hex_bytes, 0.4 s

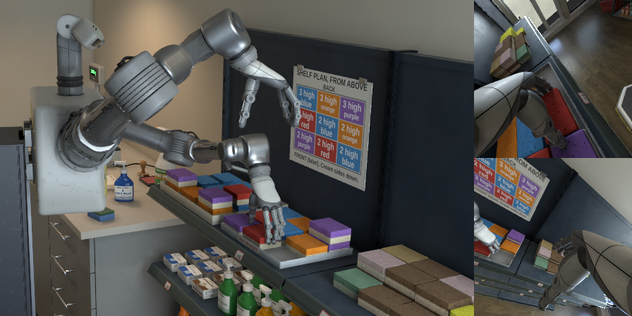R 75 316 1583, 0 100 0, 95 0 30, 104, tips 9 -10 133, 25 112 135, 7 113 135, -11 113 131. L 82 687 1881, -9 98 15, -49 -18 85, 104, tips 9 7 134, 25 -115 133, 6 -113 135, -12 -111 132. Base. Camera 733, 1 25 97, 100 -3 0

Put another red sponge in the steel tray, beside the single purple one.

7F48038038008008000008008008008008008008008008008008008007D989B6188147F97FF0117FD8207F57FF7FF80F8017F67F48007EB7FA800800800
